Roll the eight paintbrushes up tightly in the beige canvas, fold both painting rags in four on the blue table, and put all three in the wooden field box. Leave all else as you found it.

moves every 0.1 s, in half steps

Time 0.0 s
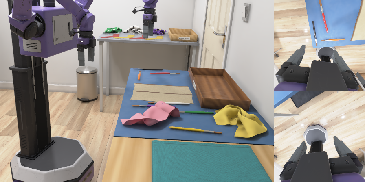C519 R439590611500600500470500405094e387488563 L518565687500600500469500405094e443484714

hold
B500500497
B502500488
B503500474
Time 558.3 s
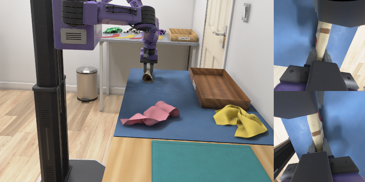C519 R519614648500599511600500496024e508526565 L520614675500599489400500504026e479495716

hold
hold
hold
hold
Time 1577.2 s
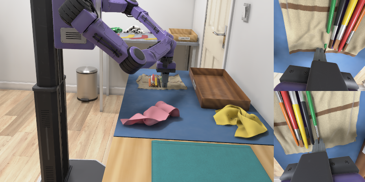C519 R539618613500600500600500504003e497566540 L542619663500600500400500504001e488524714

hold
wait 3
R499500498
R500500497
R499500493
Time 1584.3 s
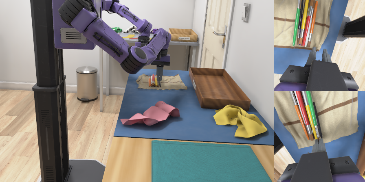C519 R532608612500600500600500494003e498565536 L510603657498597474400498500024e458522730

R480500501498500501500e496506498
R480500501e497504500
R480500501
R480502501
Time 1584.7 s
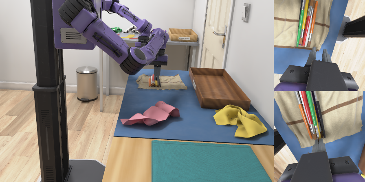C519 R529608612500600499600500494003e497566536 L511603657498597474400498500024e458522730

R480502501497498500500
R480504501
R481504503
R481508503
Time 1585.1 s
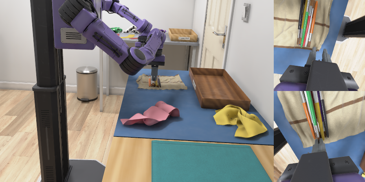C519 R525609613500600498600500495003e497566535 L511603657498597474400498500024e458522730

R483510502
R484512500e491510502
R487514501498500501500e490512504
R491514502
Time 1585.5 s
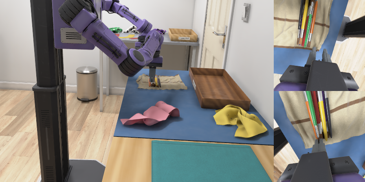C519 R522611613500600497600500495003e496567535 L511603657498597474400498500024e458522730

R496514501497500500500
R497512500
R499508498
hold
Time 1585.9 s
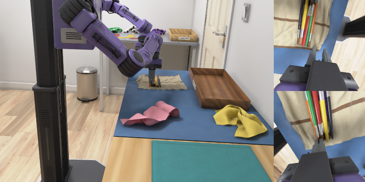C519 R522613613500600496600500495003e495568536 L511603657498597474400498500024e458522730

R500502500
hold
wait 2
R500500500500498500510
R500498500500498500505
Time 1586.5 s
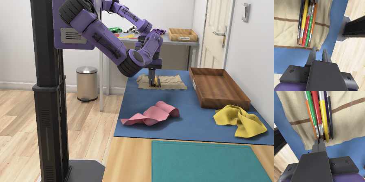C519 R522613613500600496600500495013e495568536 L511603657498597474400498500024e458522730

hold
R500500500500500500507
hold
hold
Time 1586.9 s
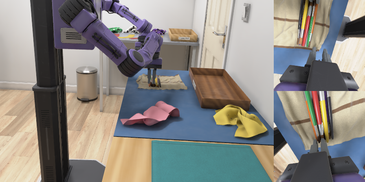C519 R522613613500600496600500496014e495568536 L511603657498597474400498500024e458522730

hold
hold
R499498498
R499494498502500499500
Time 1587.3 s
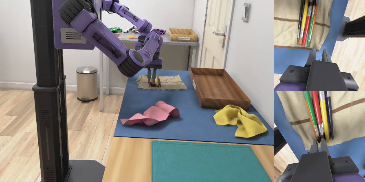C519 R522613613500600496600500496014e495568536 L511603657498597474400498500024e458522730

R499490496504500499500
R496482495507500499500
R492474491508498501500
R485470489510498499500e496502474
